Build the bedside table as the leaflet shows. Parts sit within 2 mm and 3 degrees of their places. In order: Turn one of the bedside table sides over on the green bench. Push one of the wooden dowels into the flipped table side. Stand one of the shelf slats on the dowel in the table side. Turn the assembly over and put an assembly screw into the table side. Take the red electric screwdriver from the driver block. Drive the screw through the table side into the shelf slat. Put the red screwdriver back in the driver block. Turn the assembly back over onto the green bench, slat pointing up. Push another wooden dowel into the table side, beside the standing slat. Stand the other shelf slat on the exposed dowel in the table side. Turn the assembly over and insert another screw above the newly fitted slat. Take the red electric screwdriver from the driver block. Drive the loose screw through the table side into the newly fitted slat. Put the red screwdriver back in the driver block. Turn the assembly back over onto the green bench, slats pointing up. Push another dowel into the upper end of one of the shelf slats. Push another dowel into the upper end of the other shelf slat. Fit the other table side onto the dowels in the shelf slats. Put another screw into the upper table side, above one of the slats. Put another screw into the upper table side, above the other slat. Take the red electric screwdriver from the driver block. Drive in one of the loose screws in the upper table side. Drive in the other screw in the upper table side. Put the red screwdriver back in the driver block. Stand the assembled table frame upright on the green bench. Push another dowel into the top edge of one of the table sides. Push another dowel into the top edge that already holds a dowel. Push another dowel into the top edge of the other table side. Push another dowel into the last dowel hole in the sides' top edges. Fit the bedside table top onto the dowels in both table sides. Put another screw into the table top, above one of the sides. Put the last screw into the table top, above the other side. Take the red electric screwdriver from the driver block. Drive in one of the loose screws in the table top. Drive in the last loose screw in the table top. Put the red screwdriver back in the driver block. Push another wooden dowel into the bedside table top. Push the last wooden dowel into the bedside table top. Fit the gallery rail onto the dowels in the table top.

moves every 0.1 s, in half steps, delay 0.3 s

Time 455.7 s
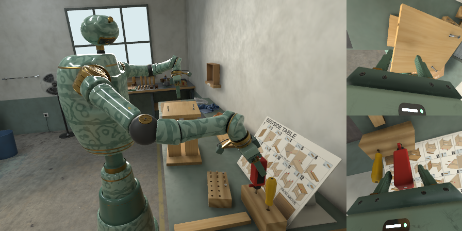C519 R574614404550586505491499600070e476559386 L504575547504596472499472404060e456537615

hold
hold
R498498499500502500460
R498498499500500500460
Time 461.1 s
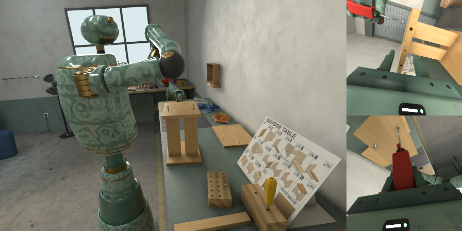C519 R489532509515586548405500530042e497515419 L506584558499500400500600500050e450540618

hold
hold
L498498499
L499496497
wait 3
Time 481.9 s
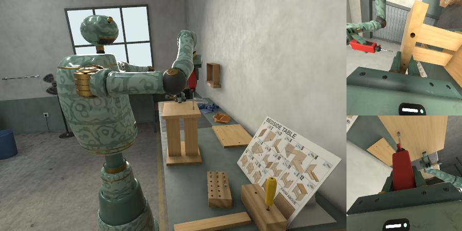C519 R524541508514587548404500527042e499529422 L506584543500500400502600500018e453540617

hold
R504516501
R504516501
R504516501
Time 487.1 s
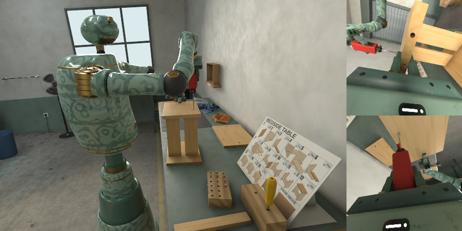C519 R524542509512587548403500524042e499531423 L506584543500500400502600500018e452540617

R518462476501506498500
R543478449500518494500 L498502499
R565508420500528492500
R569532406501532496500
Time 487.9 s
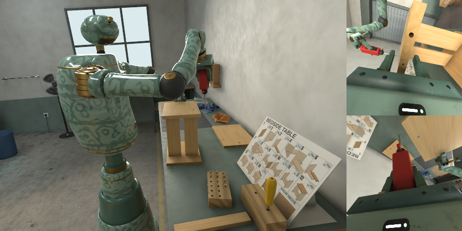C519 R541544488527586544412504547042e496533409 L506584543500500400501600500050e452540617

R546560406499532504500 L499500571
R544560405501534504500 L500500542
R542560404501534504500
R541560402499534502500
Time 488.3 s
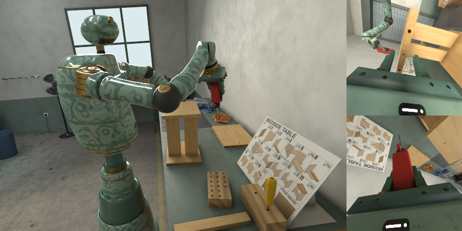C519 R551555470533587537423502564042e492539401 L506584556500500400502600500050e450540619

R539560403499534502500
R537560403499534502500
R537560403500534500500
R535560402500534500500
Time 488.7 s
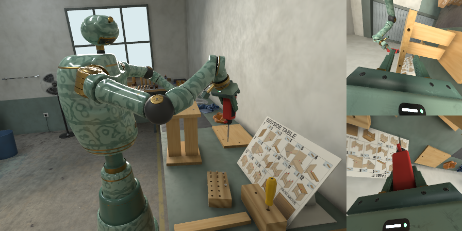C519 R562571446540588527445499583042e485546391 L506585559500500400502600500050e449540619

R531558401498536499500
R529558400499536497500
R529558400499534496500
R524548415499528496500
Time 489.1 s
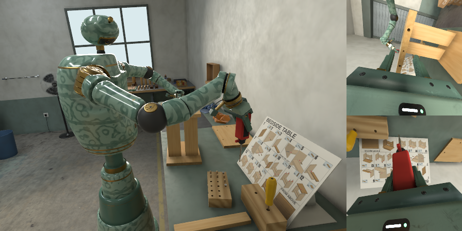C519 R569584425545588516468499595042e480551386 L506585559500500400502600500050e449540619

R516536436499522497500
R506518466499514497500
hold
R499494504500500500500
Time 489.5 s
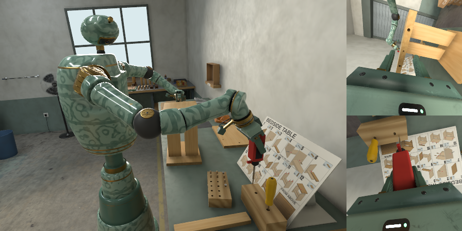C519 R575596406549587505489500599042e478554385 L506585559500500400501600500050e449540619

hold
hold
hold
hold
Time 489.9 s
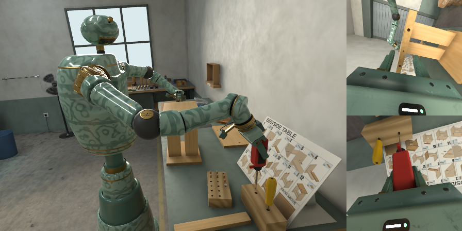C519 R575596405549587504492500600042e478554385 L506585559500500400502600500050e449540619

hold
R497494501
hold
hold
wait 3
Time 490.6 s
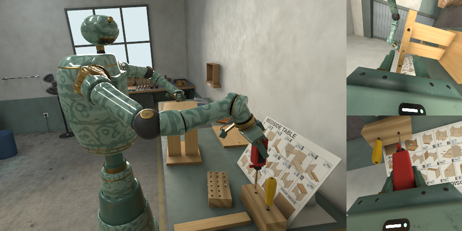C519 R575596405549587504491500600042e478554385 L506585559500500400502600500050e449540619

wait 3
R502514501
R504530499503500499500
R503532499
R499524497
R496512499
hold
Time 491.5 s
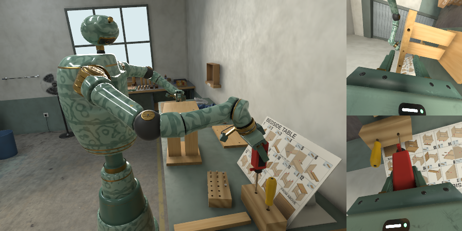C519 R576601405550587505491499600042e478556386 L506585559500500400501600500050e449540619

hold
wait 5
R498510499
R498524499
R498530499
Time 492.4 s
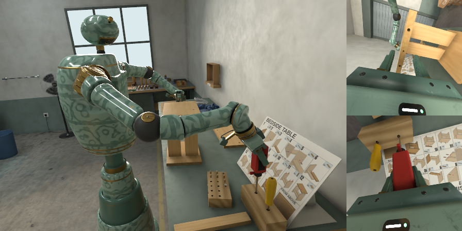C519 R576603405550587505491499600042e477557387 L506585559500500400502600500050e449540619

R499528502
R499516502
hold
R498496499
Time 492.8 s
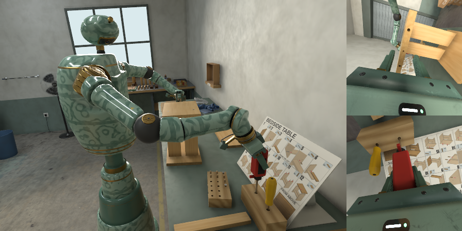C519 R576609404550587505492499600042e477559388 L506585559500500400501600500050e449540619

hold
R498500499
R498516499
R498534499
R497534501
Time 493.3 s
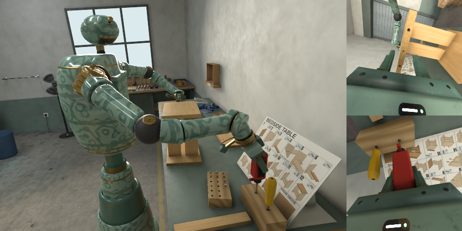C519 R576610404550587505491499600042e477559388 L506585559500500400502600500050e449540619

R499520502
R497506501
hold
hold
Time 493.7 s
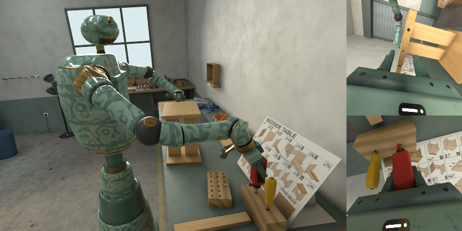C519 R576617404550587505491499600042e477562390 L506585559500500400501600500050e449540619

hold
R500502500500500500528 L500510500491488501500
L502522501482474503500
L502532501473460506500
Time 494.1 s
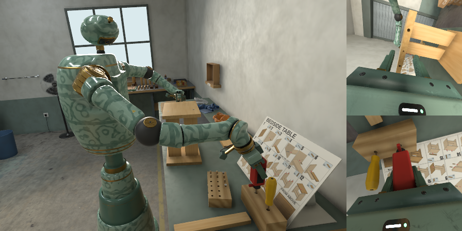C519 R576617404550586505491499600042e477562390 L506585559500500400502600500050e449540619

L504540501469452507500
L501544503466448508500
R496496499 L501544504467446511500
R486476498 L500544506469446511500e473548492
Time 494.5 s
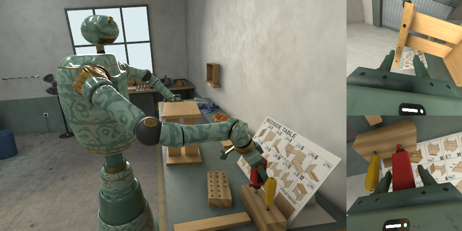C519 R576618405550586505491499600070e477562390 L507591559527482405500598482050e444549620

R474452496 L498542508471446512500
R459430496 L495542509472444514500
R453414496 L492542512472444514500
R459404496 L489540513474444517500
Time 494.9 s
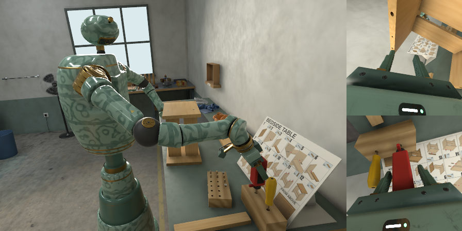C519 R574614404550586505492500600070e476561388 L507600560558467426504592462050e439557619

R471402497 L489538513475444519500
R486410498 L487538515474446521500
R500426500 L484536518476448524500
R504456501 L482534517475448526500e476536476
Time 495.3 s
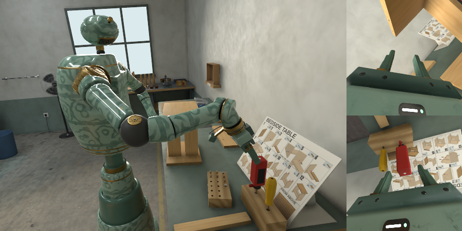C519 R565593403551586505492500600070e469553376 L505610563589465469514583446050e430571614

L479536519476448528500
L478534518476448530500
L475532519474450530500
L473532519473454531500
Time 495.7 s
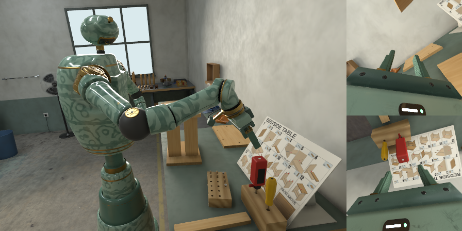C519 R565583403550586505491499600070e471549376 L502618567598482511521576439050e424579609

L471530518472456535500
L469528518470458537500
L467526517468460536500
L468524515465464537500
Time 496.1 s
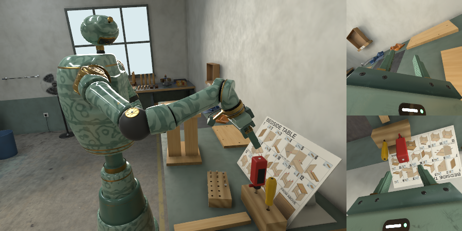C519 R565583403550586505491499600070e471549376 L497624571591507542526570433050e419585604

L467522513463468539500
L466516508460472540500e484504497
L465512504456476539500
L467506498453482538500
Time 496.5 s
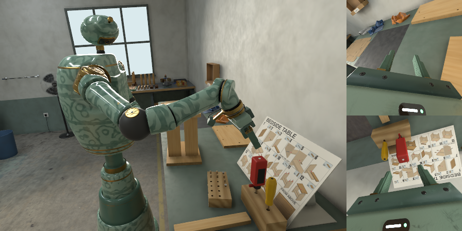C519 R565583403550586505491499600070e471549376 L489630575566547559527558423050e412589600

L469498492451486537500
L473490487448492532500
L475486480445496529500
L477480474444500526500
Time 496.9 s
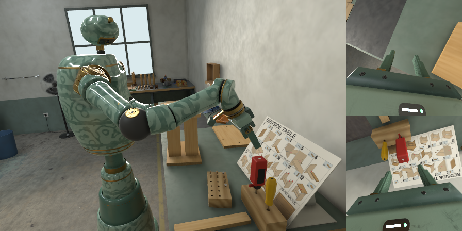C519 R565583403550586505491499600070e471550376 L482632574540581544526536410050e409588601

L475474471440504523500
L477468468438506518500
L480462464440506513500e475450538
L481456461439506508500e467460525
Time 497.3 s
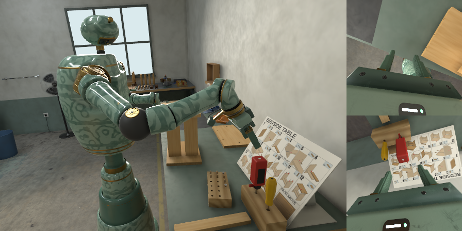C519 R565583403550586505491499600070e471550376 L477627569522597505522500402050e407579611

L482450457437504506500e461468517
L485444455435504501500e456482505
L485442453437504495500e452498493
L485438453437502493500e447512481
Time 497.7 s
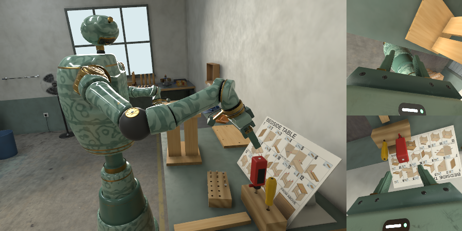C519 R565583403550586505491499600070e471550376 L473619562515593466518463409050e403571616

L485436455438500491500e448524467
L482436457437498489500
L482436459437498487500
L480434462438496485500
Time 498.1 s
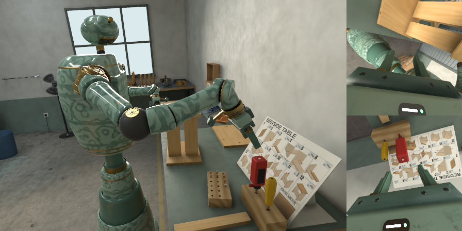C519 R565583403550586505491499600070e471549376 L469604550517562423513421440050e390571613

L482436465440496485500
L484444470448496486500e469540438
L486458477461498490500e479542435
L491476489478500495500e489530455
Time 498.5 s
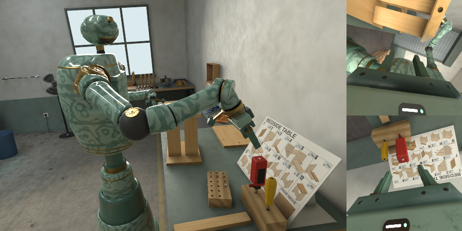C519 R565583403550586505491499600070e471549376 L465592543523525406506403476050e382577605

Le497512482
L500500500498500499500
hold
hold
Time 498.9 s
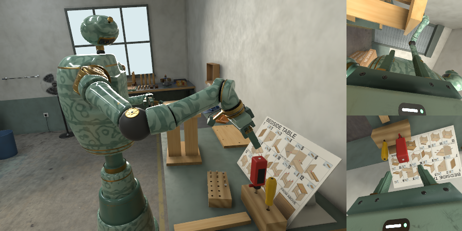C519 R565583403550586505491499600070e471550376 L463584539524501403500400499050e377585592

hold
hold
hold
R500500500
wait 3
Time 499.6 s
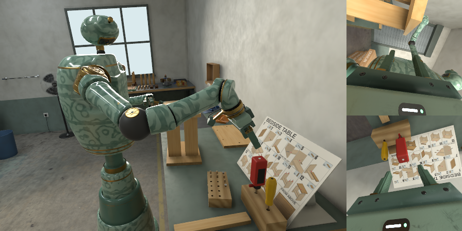C519 R565583403550586505491499600070e471550376 L463584539525500403500400500050e377585592

B499505495
B498515486
B497525476
B496533469
B495539463
B494544459
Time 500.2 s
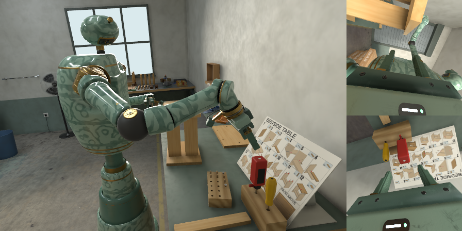C519 R563583402550586504493499600070e468550377 L464584540523501403500400499050e378585595

B494545458
B495542460
B496538464
B496532470
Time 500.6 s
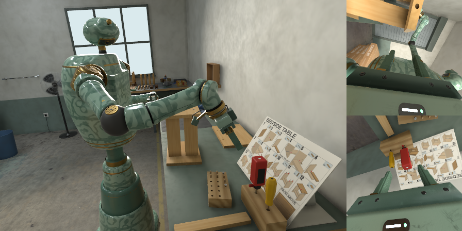C519 R547583403550586498506499600070e447550391 L466584552510500401500400500050e389585620

B497523478
B498513487
hold
hold
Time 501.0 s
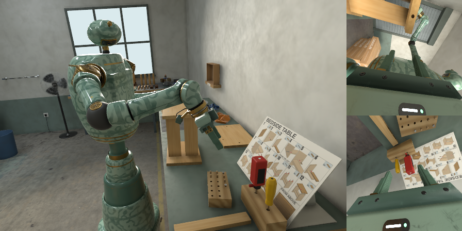C519 R534583405550586492516500599070e435550402 L469584562500500400500400500050e398585635

hold
hold
hold
hold
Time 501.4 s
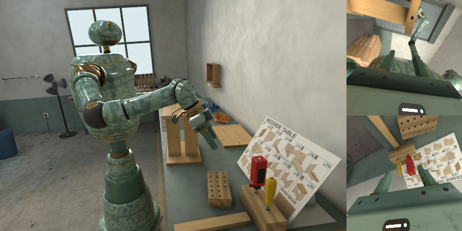C519 R532583405550586492517499598070e434550402 L469584562499500400500400500050e399585636

hold
L526500496
L556500495
L582500492498500499500
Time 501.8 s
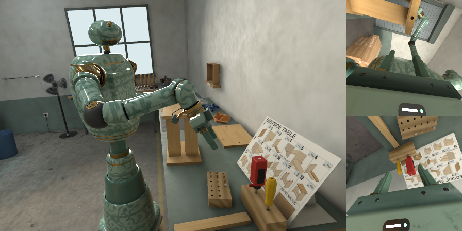C519 R532583405550586492517499599070e434550402 L469584562499500400500400500050e399585636

L598500489
L605500485
L602500482
L586498479502498501500
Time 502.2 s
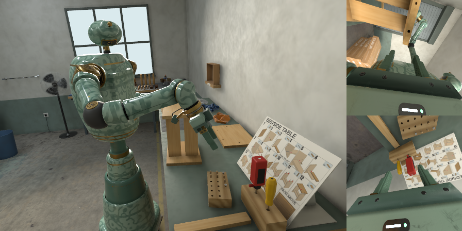C519 R532583405550586492517500598070e434550402 L480584561499499400499400501050e410589635

L565498480
L535500488
L512500495
hold
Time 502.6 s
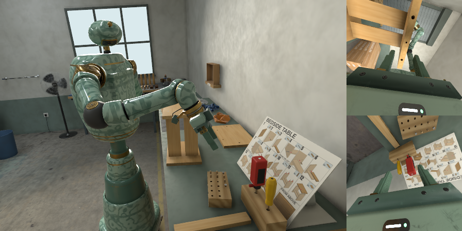C519 R532583405550586492517500598070e434550402 L501584557498500400499400500050e432592631

hold
hold
hold
L499500502
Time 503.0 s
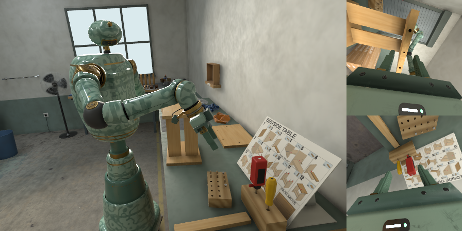C519 R532583405550586492517499598070e434550402 L506584556499500400500400500050e436592629

hold
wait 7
L500500481
L498498460500502500500
L499498443501502498500
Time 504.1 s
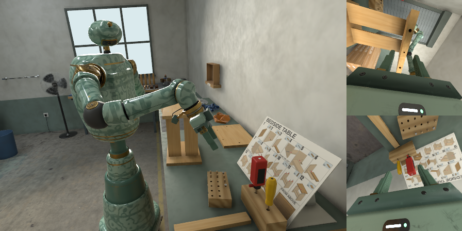C519 R532583405550586492517499598070e434550402 L506584556499500400500400500050e436592629

L499500437
L498500441
L499498449
L498498460
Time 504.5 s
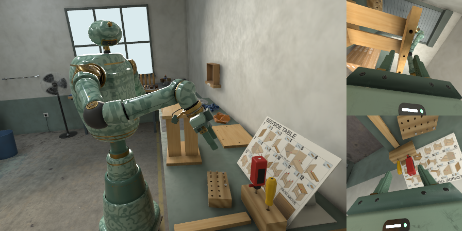C519 R532583405550586492517499598070e434550402 L506584546498500400499400500050e438595623

L499498468
L499500483
hold
hold
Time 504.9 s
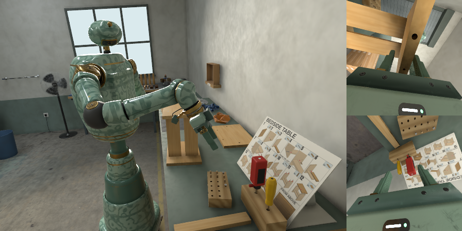C519 R532583405550586492517499598070e434550402 L506584536498500400499400500050e440597617

L499498502500500500460
L500498500500500500460
L500500500500500500460
L500498500500500500483
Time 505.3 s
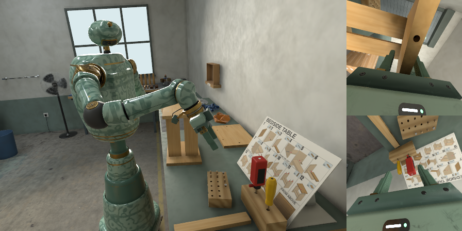C519 R532583405550586492517499599070e434550402 L506584535499500400499400500050e440597616

hold
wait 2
L499488483506500502500
L499476464512500502500
L498468445518500503500
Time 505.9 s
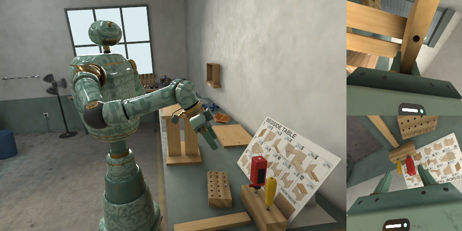C519 R532583405550586492517499599070e434550402 L506584535499501400498400499018e440597616

L499464435522502505500
L499464430522502503500
L499466430524502503500
L498462439526502504500
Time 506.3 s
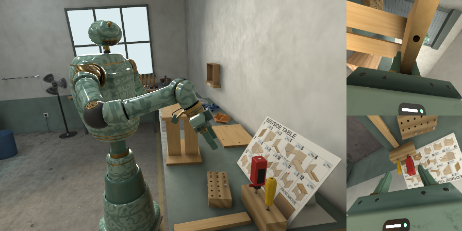C519 R532583405550586492517500598070e434550402 L505579526500512401499401488018e448595615

L498452453529502503500
L500448479532496504500
L503448499529488503500
L505454506517480499500
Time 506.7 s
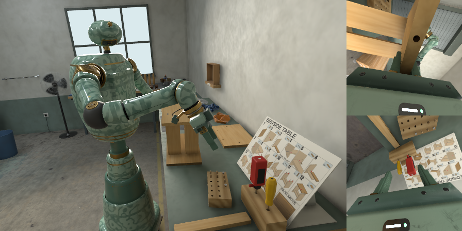C519 R532583405550586492517499598070e434550402 L506573511499532405499405468018e466588611

L506460500507476498500
L506472495504472499500
L505480497508470502500e514492483
L508486502510470503500e515490479
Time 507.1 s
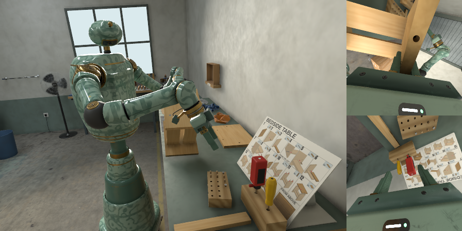C519 R533583405550586492517500599070e434550402 L507567511508556417507417445018e477576611

L507486504508470502500e518486483
L508488502507470504500e520484483
L506490502509470505500e521480479
L506490502509470505500e522476476
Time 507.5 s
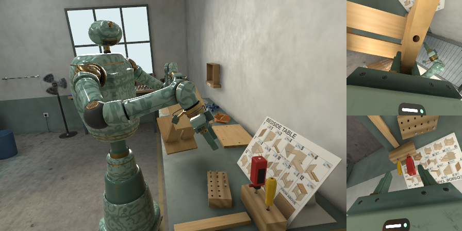C519 R533583405550586492517499598070e434550402 L510564511530564429525423442018e482572606

L505492504507470504500e520478477
L505494504506468506500e520480477
L505494504508468507500
L505494504506468506500
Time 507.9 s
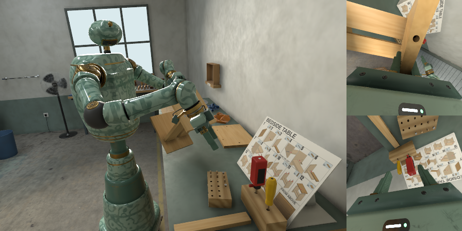C519 R533583405550586492517499598070e434550402 L513564511544570444544429445018e487568600

L505494504505468506500
L503496505504468508500
L501498504507468511500
L501496503505468510500
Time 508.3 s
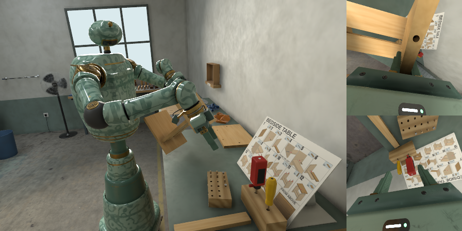C519 R533583405550586492517499598070e434550402 L515565512554574461561433457018e491562594

L501496503501468509500e512472476
L501496504501468509500e513464479
L499498504503466509500e521434486
L501496504503466509500e521424486
